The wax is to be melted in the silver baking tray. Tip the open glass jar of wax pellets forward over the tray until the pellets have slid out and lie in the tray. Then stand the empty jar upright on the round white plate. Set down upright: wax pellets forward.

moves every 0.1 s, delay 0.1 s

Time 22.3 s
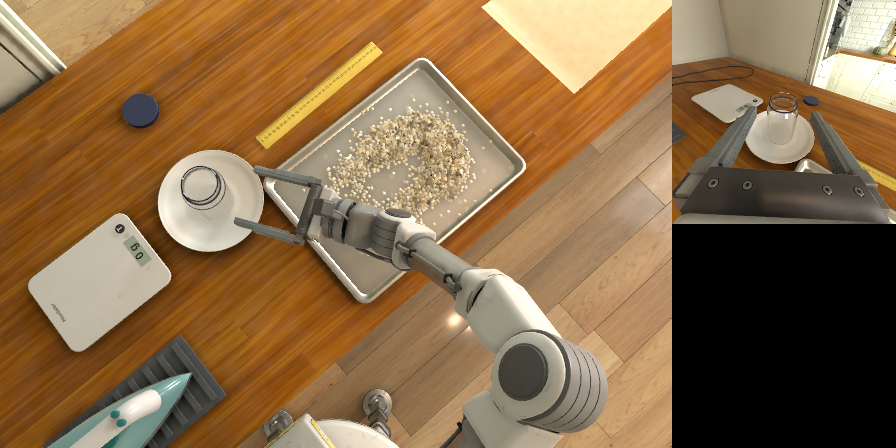C577 R458727313408524531532500595080e548650242

hold
hold
hold
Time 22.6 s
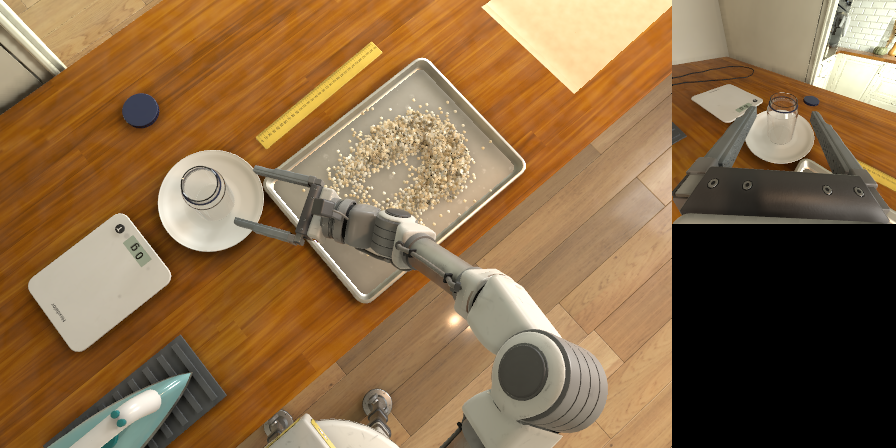C577 R458727313408524531532500595080e548650242

done
